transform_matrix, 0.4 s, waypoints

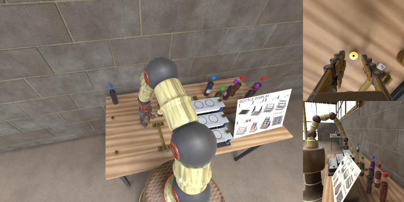R 538 -82 792, 0 0 -100, 27 -96 0, 42. Base. Camera 45 152 1716, 55 -32 -77, -50 -87 0
matrix: 0.963 0.269 -0.002 0.538 0.269 -0.963 0.003 -0.082 -0.002 -0.003 -1.000 0.792; gripper: 0.042
base: 0.000 0.000 0.000

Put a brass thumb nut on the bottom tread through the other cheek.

matrix: 0.963 0.269 -0.002 0.538 0.269 -0.963 0.002 -0.083 -0.002 -0.003 -1.000 0.763
